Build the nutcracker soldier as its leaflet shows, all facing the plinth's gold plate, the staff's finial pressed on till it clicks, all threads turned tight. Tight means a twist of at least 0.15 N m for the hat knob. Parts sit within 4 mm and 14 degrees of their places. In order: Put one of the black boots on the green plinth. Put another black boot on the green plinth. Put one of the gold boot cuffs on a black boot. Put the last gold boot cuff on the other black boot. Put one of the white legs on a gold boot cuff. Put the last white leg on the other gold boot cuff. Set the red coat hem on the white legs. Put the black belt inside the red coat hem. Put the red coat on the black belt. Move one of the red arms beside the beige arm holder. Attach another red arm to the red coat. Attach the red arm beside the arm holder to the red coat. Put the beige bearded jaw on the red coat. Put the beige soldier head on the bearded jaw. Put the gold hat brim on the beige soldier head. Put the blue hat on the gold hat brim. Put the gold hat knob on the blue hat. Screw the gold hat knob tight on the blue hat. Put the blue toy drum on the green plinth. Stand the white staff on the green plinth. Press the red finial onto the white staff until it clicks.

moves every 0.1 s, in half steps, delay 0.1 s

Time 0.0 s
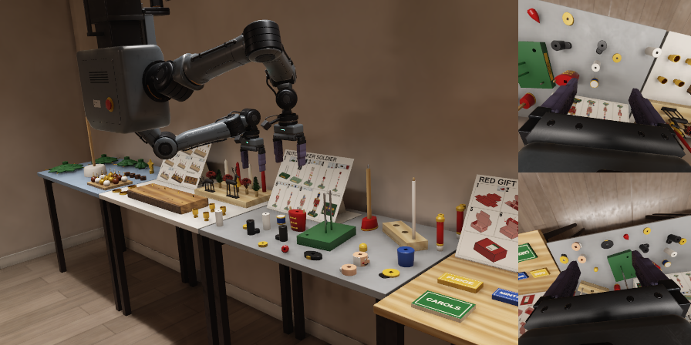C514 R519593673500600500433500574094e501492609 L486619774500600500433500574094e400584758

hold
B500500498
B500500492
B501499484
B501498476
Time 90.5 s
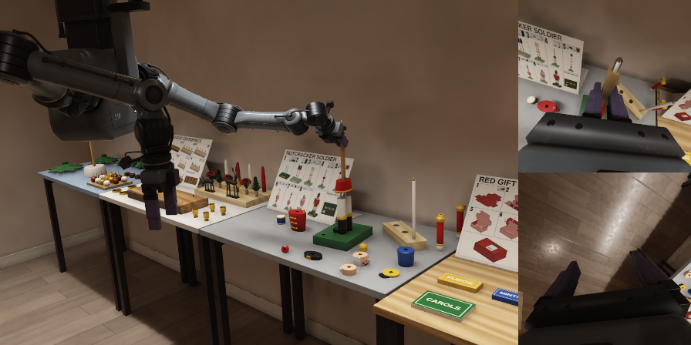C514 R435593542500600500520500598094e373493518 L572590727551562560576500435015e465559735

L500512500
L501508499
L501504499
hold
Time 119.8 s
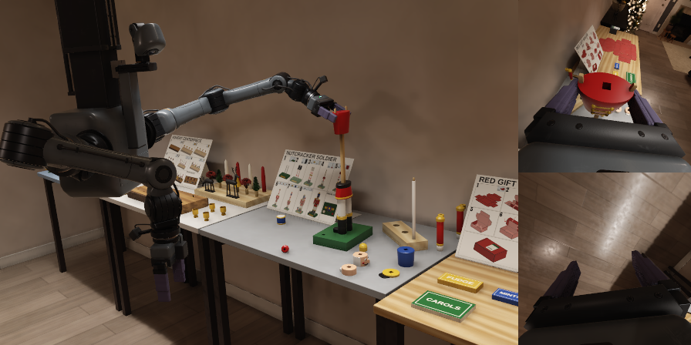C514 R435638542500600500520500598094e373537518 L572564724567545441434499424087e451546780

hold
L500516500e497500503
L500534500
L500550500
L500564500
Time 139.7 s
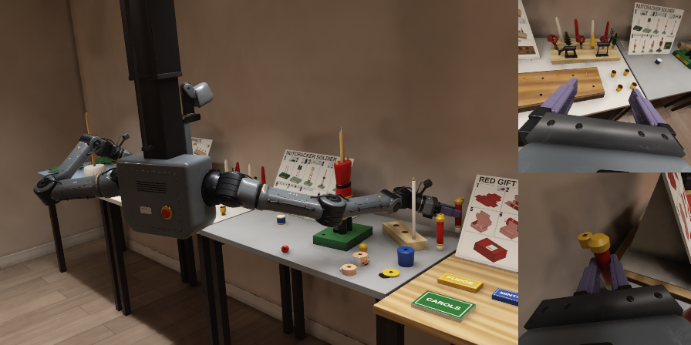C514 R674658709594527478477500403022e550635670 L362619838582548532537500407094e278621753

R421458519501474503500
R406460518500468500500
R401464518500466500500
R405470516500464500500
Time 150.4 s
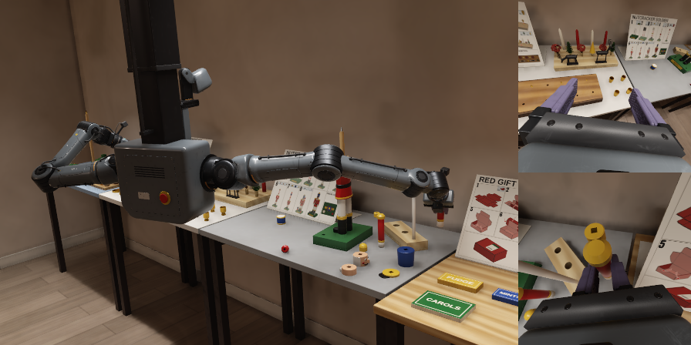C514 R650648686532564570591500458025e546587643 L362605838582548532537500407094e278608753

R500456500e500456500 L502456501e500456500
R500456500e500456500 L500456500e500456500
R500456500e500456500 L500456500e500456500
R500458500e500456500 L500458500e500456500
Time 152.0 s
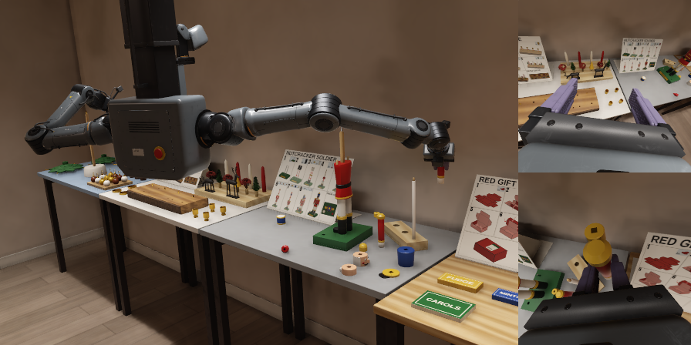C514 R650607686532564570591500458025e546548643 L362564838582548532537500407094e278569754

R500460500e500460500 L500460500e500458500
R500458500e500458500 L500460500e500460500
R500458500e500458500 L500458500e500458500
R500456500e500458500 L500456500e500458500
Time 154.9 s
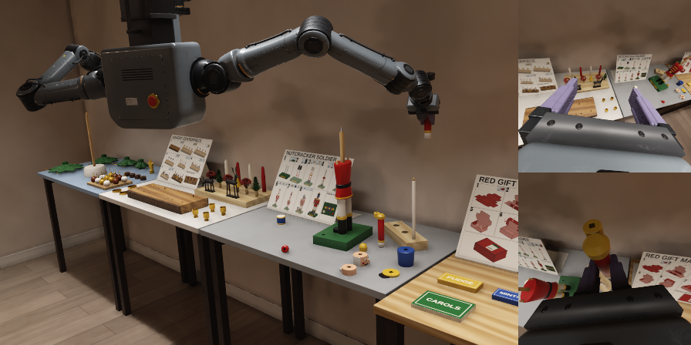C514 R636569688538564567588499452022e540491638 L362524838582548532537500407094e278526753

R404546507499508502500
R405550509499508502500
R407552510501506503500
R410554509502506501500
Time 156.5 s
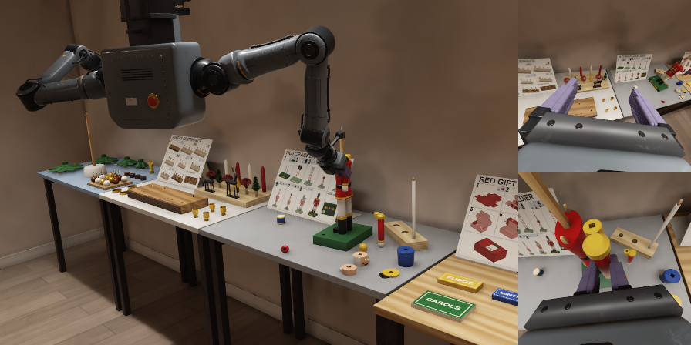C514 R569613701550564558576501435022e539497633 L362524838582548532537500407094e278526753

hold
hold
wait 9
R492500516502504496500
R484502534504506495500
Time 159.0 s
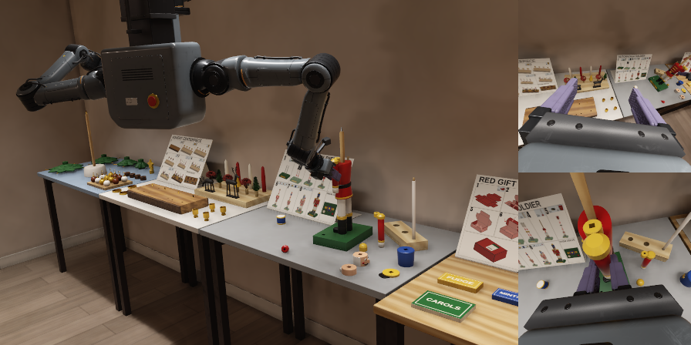C514 R562618715558557558570501429022e543517634 L362524838582548532537500407094e278526753

R500508500
R500510500
R500508500
R500506500
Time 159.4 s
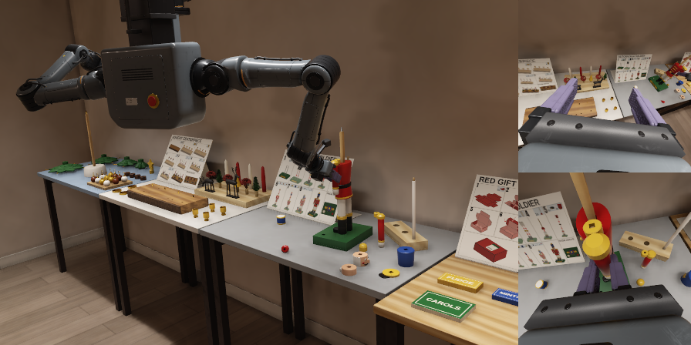C514 R562620715558557558570501429022e543519635 L362524838582548532537500407094e278526753

hold
hold
R500500500500500500515
hold
hold
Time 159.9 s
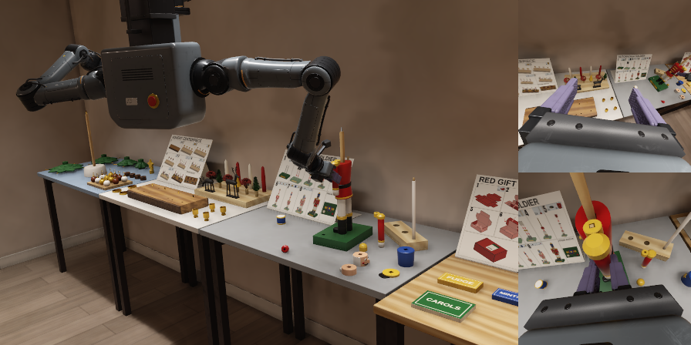C514 R562621715558557558570501429022e543520635 L362524838582548532537500407094e278526753

hold
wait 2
R498498499
R491490491
R481482480
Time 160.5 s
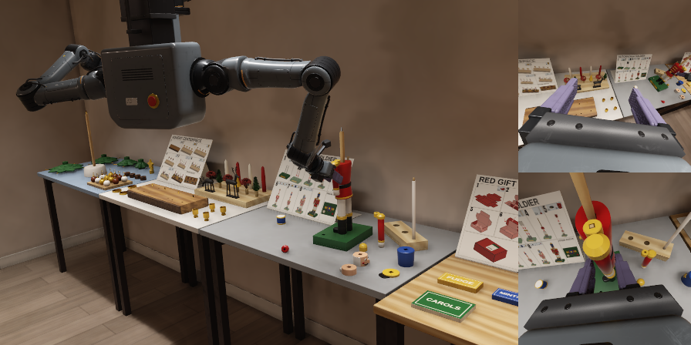C514 R562620715558557558570501429037e543519635 L362524838582548532537500407094e278526753

R473472472
R469468466
R475474458498498499500
R487486452498494499500
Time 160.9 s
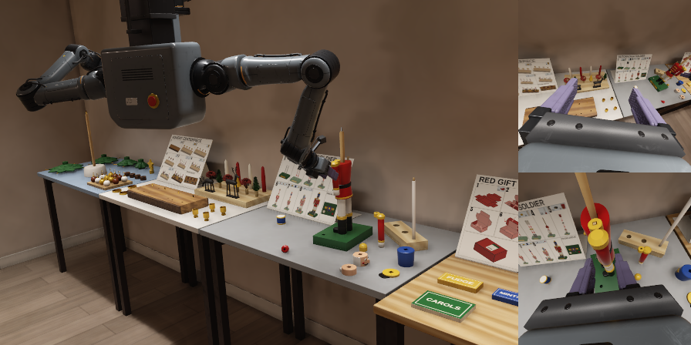C514 R557616710558557558570501429037e542514634 L362524838582548532537500407094e278526753

R513500442498492499500
R537512434497494497523
R554516441497500497500
R564520457496508498533
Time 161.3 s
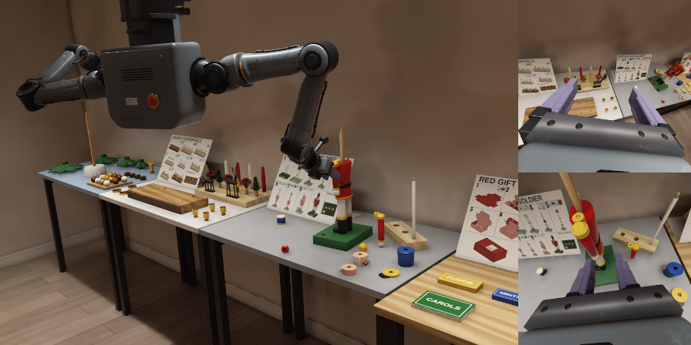C514 R559614696556558559573499432037e541506634 L362524838582548532537500407094e278526753

R575524480499516497500
R582528498502522496500
R582536514504524495500
R583546525507524494500
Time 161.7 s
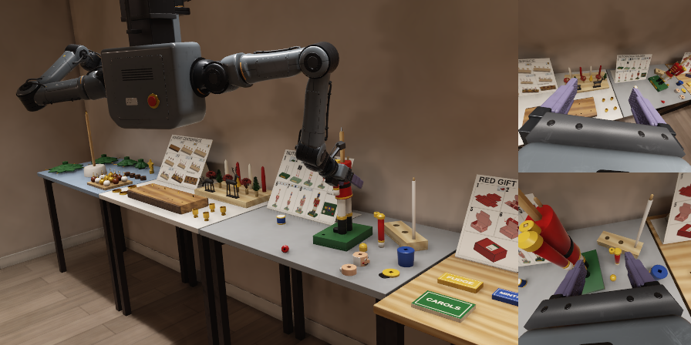C514 R573619691562557554567497426070e542509634 L362524838582548532537500407094e278526753

R575556533509522491500
R567562535510518489500
R553564533509510491500
R539560529507506490500
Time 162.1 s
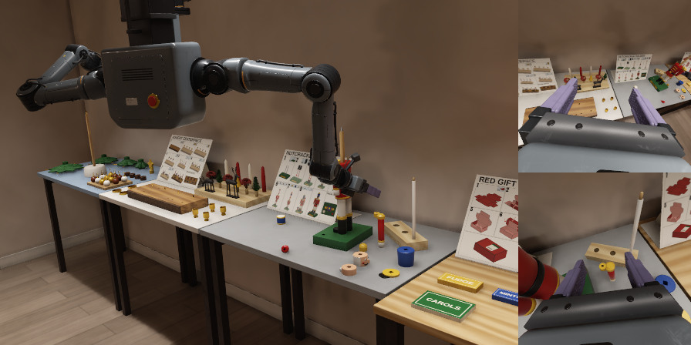C514 R592632698574549546553499415070e542528636 L362524838582548532537500407094e278526753

R526544521506502492500
R514528513504500495500
R506512505
R501504503
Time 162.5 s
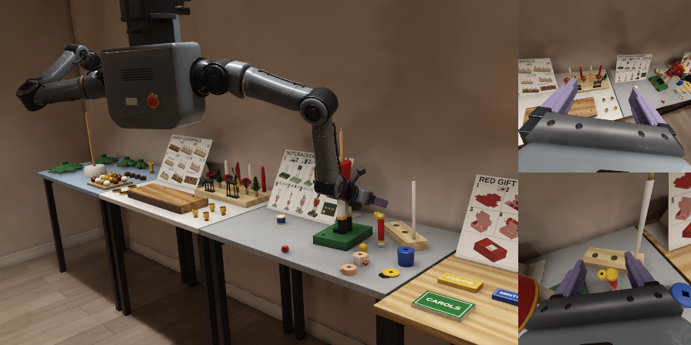C514 R599641702578542546551500414070e540543639 L362524838582548532537500407094e278526753

hold
hold
R502510501
R504524502
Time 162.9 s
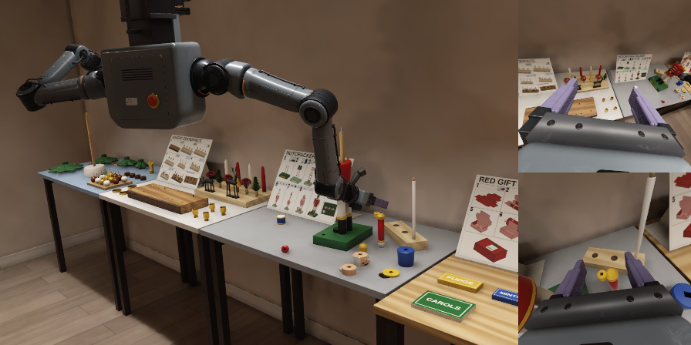C514 R599642703578542546551500414070e540544640 L362524838582548532537500407094e278526753

R505538504
R506544505
R505536504
R503524503
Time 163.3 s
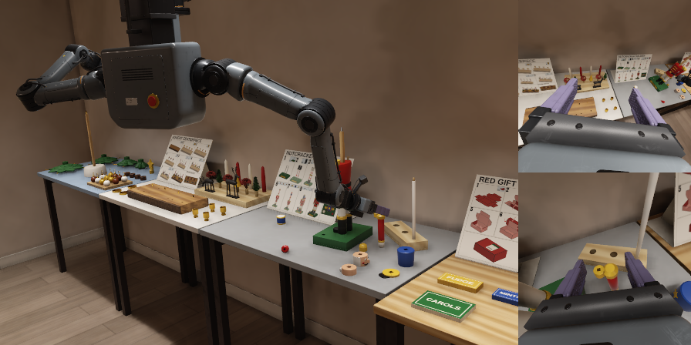C514 R600650704578542546551500414070e539551642 L362524838582548532537500407094e278526753

hold
R500502500
R501500498500498500460
R500500500500498500460
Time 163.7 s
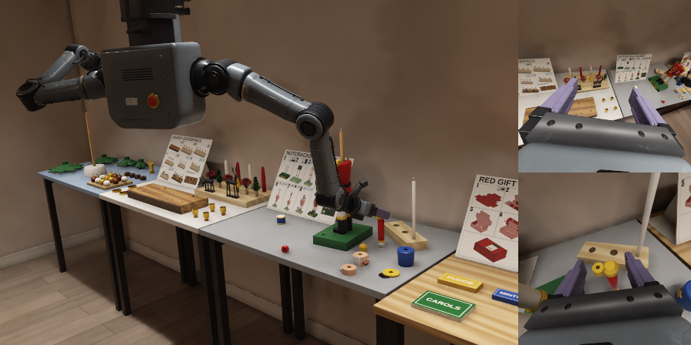C514 R601652704578542546551500414070e537554643 L362524838582548532537500407094e278526753

R500500500500500500460
R500500500500500500460
R500500500500500500460
R500500500500500500490
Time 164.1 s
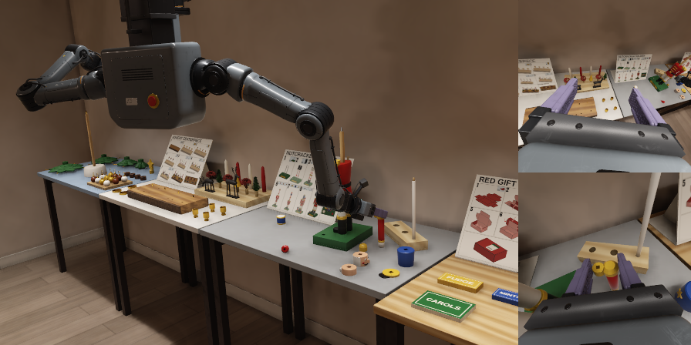C514 R601653704578542547552500414045e537554643 L362524838582548532537500407094e278526753

R500500500500500500490
R500500500500500500490
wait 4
R500482500
R499462502500498500500
R501446503501486498500
R499440506502474496500
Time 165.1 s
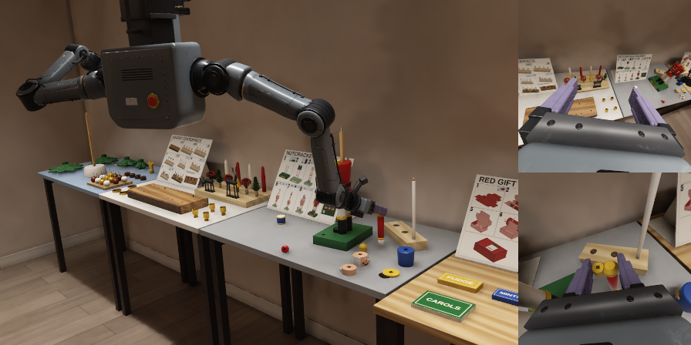C514 R600650704578542547552500414045e539550642 L362524838582548532537500407094e278526753

R496448509502468496500
R496460514503464497500
R495466515503462497500
R496464514503462499500
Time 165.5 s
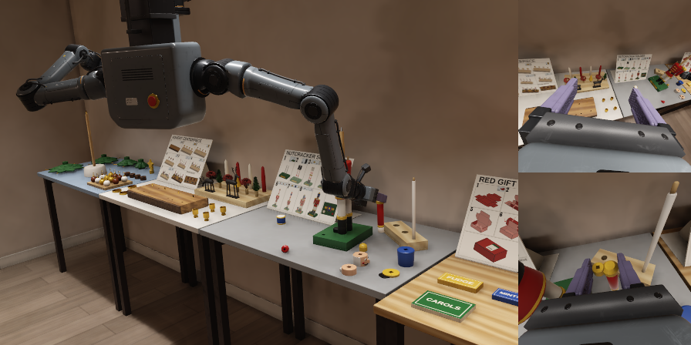C514 R600637706566540564570500429045e541540638 L362524838582548532537500407094e278526753

R496462514503462499500
R495462515503460499500
R495464515503462499500
R494462517503462499500
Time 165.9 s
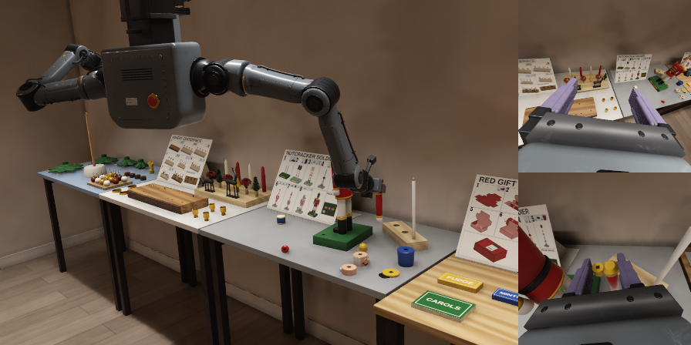C514 R599629709544538581588500452045e542534637 L362524838582548532537500407094e278526753

R494460517503462497500
R495460515503462499500
R494462517501462498500
R493460519501462498500
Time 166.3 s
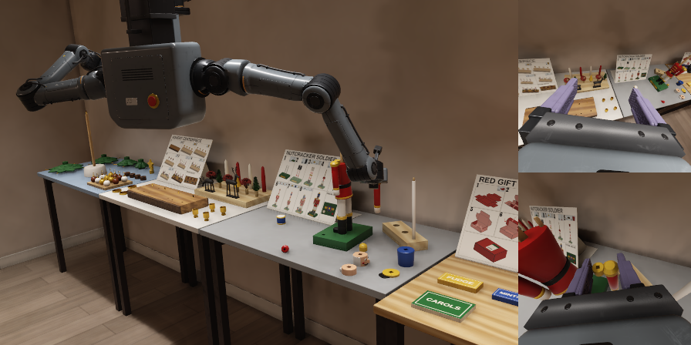C514 R597621713519536591598500479045e543532638 L362524838582548532537500407094e278526753

R492460518502462501500
R492460516502462501500
R493462519500462500500
R493462519500462500500
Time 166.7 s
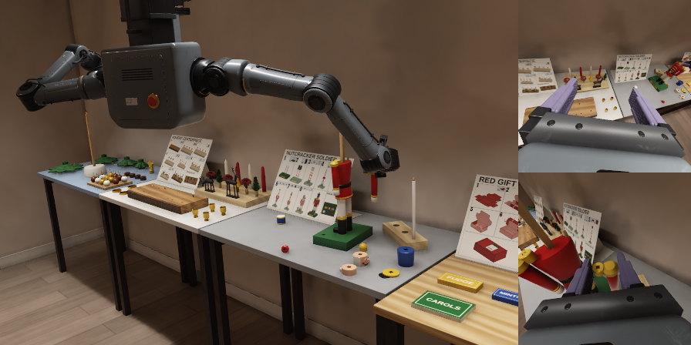C514 R596612717492535593600500509045e544533640 L362524838582548532537500407094e278526753

R492462518500462500500
R489464519498462499500
R487466518498462499500e516500541
R487468518498462499500e519502550
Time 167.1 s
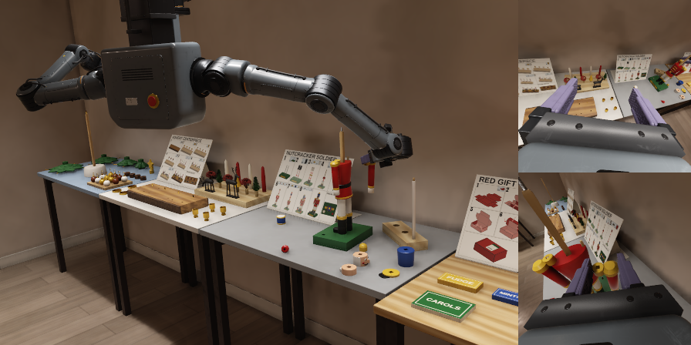C514 R594604721466536587593500537045e546534645 L362524838582548532537500407094e278526753

R484470519496462498500e519498555
R484474519495462497500e517498559
R483480518495464496500
R481486518495470496500
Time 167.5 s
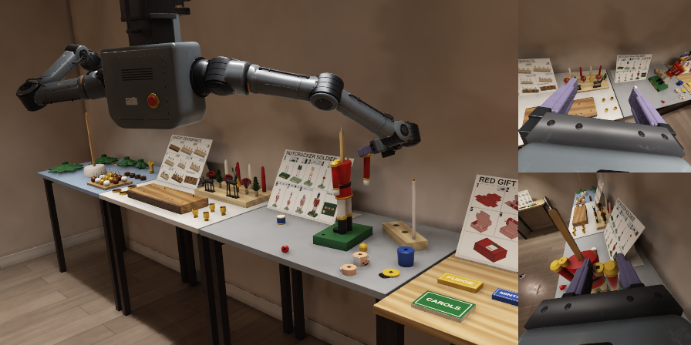C514 R590597725443538572578500562045e549533656 L362524838582548532537500407094e278526753

R486492511495478496500
R492496507497486497500
R497498503
hold
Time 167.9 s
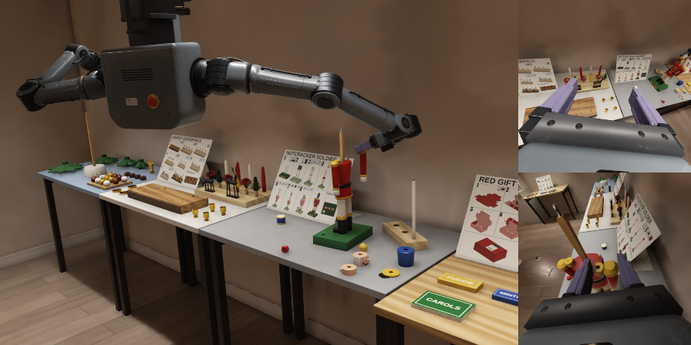C514 R588595727433542561567500574045e551534664 L362524838582548532537500407094e278526753

hold
hold
hold
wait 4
R486500511
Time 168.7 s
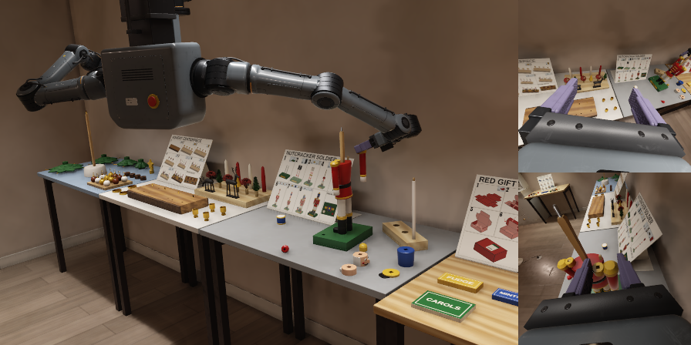C514 R587595727432543560566500575045e551534665 L362524838582548532537500407094e278526753

R474502523
R465504532
R462506535
R470510528
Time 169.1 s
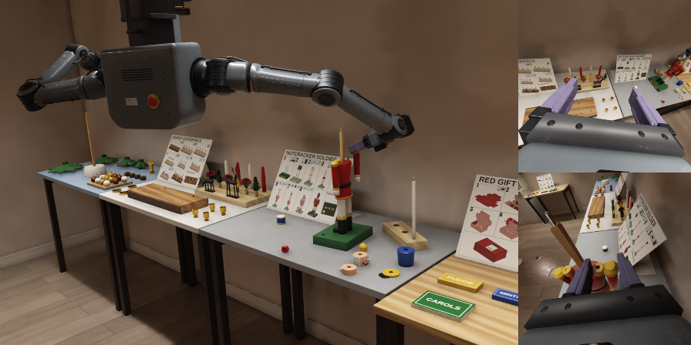C514 R581596733432543560566500575045e551531664 L362524838582548532537500407094e278526753

R482512516
R493514506
R499514502
R500512500
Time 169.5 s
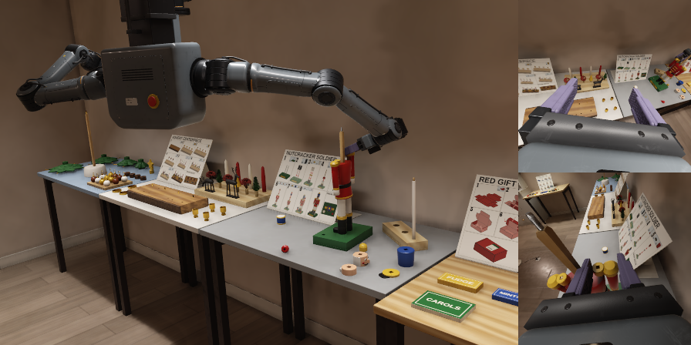C514 R578599736432543560566500575045e551531665 L362524838582548532537500407094e278526753

R500510500
hold
R501502498
hold
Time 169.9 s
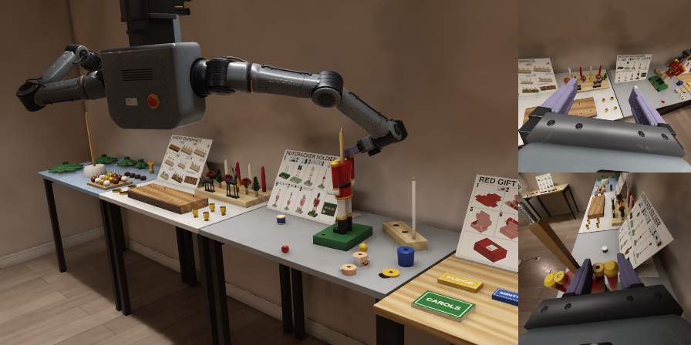C514 R578600736432543560566500575045e551532666 L362524838582548532537500407094e278526753

hold
R500504500
R500508500
R499510502
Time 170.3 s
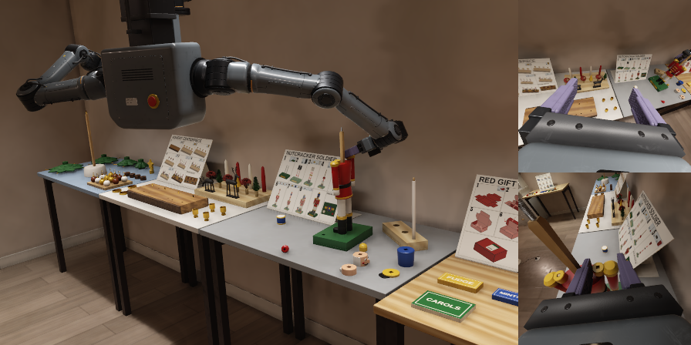C514 R578601736432543560566500575045e551533666 L362524838582548532537500407094e278526753

R499508502
R500506500
hold
hold
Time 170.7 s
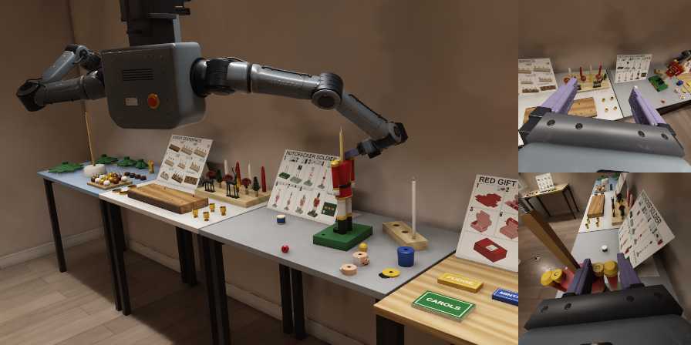C514 R578603736432542560566500575045e551534666 L362524838582548532537500407094e278526753

R500502500500498500516
hold
R500502500500500500500
hold
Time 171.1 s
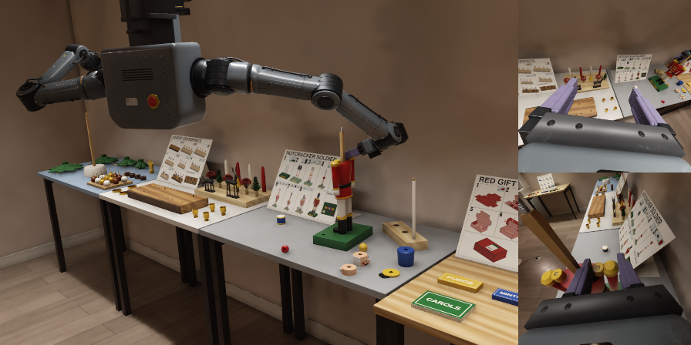C514 R578603736431542559565500576045e551534667 L362524838582548532537500407094e278526753

hold
hold
R501498498
R511492490
R525484479
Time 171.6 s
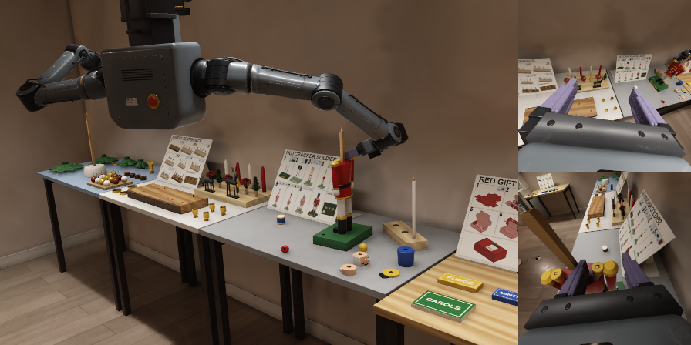C514 R578603736432542560566500575061e551534667 L362524838582548532537500407094e278526753

R537478467
R542476456500502500500
R538488447502508501500
R528506440502516501500
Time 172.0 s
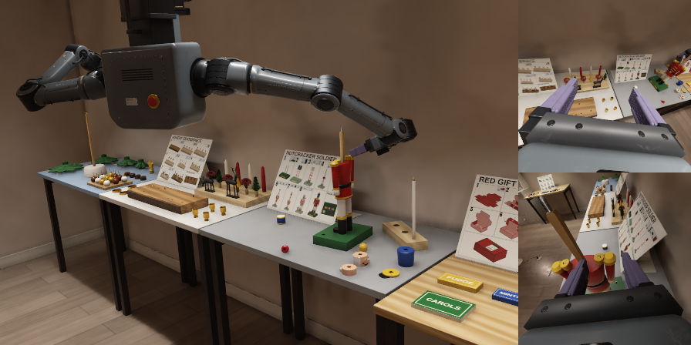C514 R584599730432542560566500575061e550536665 L362524838582548532537500407094e278526753

R517530429503524503500
R509546423503528503500e484498431
R501550432502524501500e484492440
R498544446500520500500e486494454
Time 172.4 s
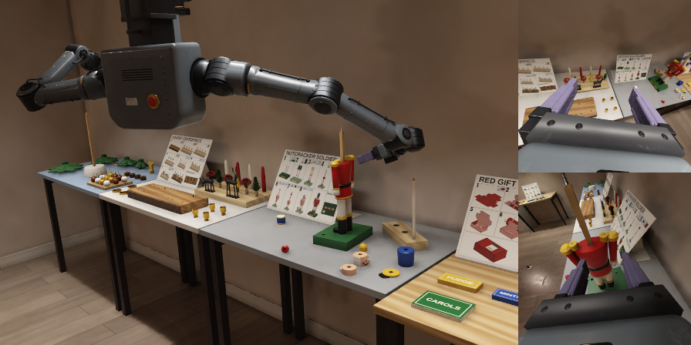C514 R590604714442539571578500563061e548536653 L362524838582548532537500407094e278526753

R497540454498518499511
R495540454498516499500
R491542456498514499500
R490542460498514499500
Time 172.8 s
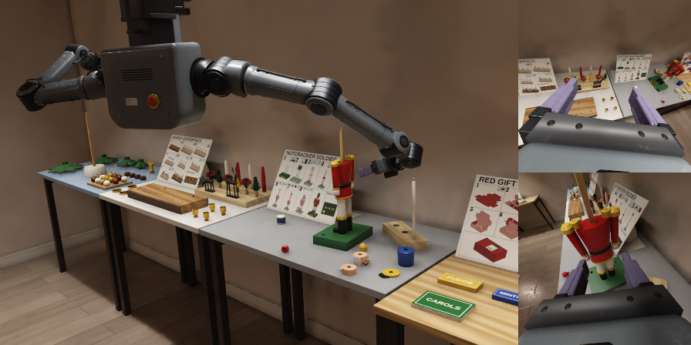C514 R589613702453540579586500552061e545537644 L362524838582548532537500407094e278526753

R491544458498516499509
R487550452496518498500
R482556448496518500500
R480564442496520500500
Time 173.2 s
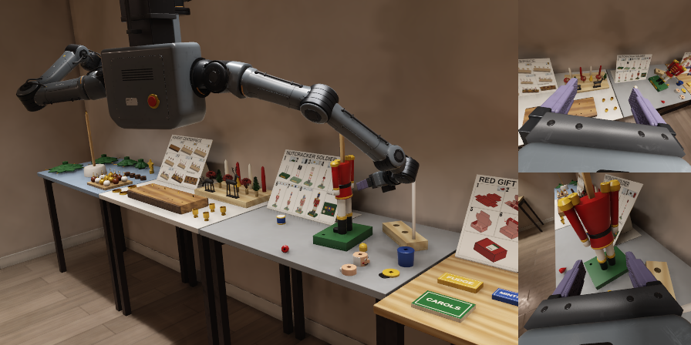C514 R587623693463542583591500541074e540541637 L362524838582548532537500407094e278526753

R477572436494522499500
R470576431492522498500
R468576435492522498500
R465576438490524498500
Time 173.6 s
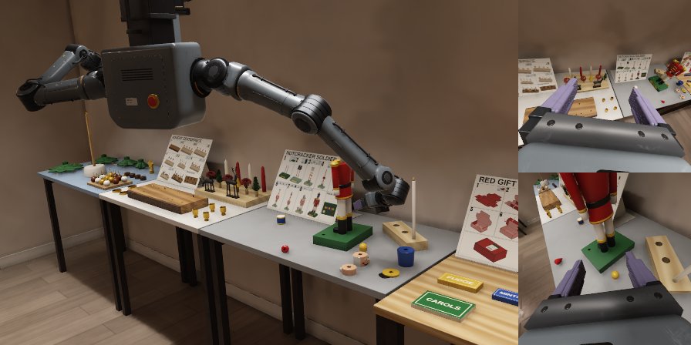C514 R582638679476546586597501526074e533548630 L362524838582548532537500407094e278526753

R460576438488524497500
R455574435487522499500e457518465
R452572436485522500500
R452566438483522499500
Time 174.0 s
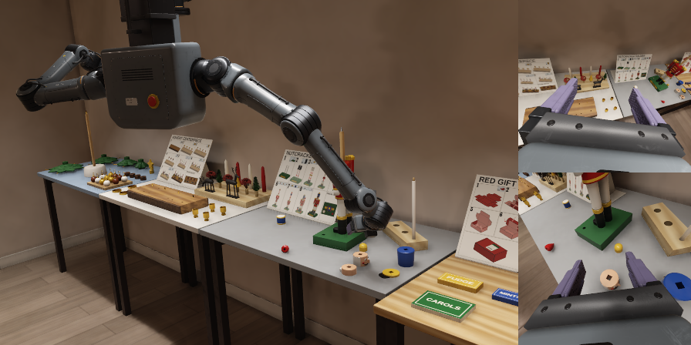C514 R573655665492553585600501508074e524554623 L362524838582548532537500407094e278526753

R451558444483520499500
R460542457487514499500
R473526472491510500500
R486512487
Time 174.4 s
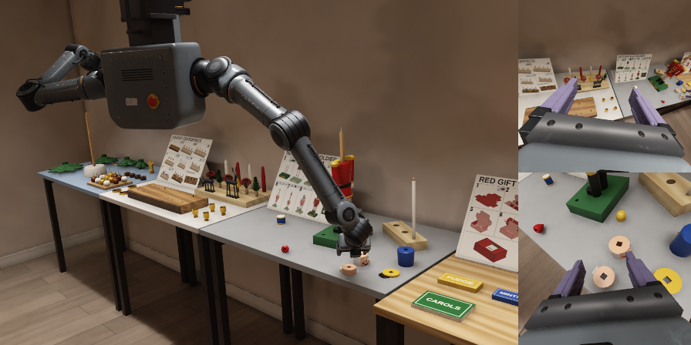C514 R564667653504562579600500495074e516555617 L362524838582548532537500407094e278526753

R495504496
R500502500498500499500
hold
hold
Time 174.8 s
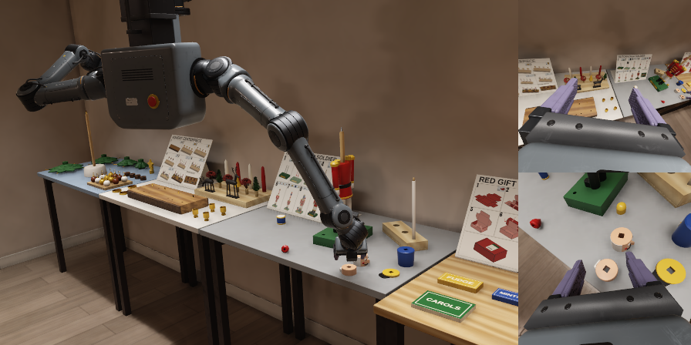C514 R561669650507564576600500491074e515555616 L362524838582548532537500407094e278526753

hold
R499510502
R500524504500498500500
R498540508
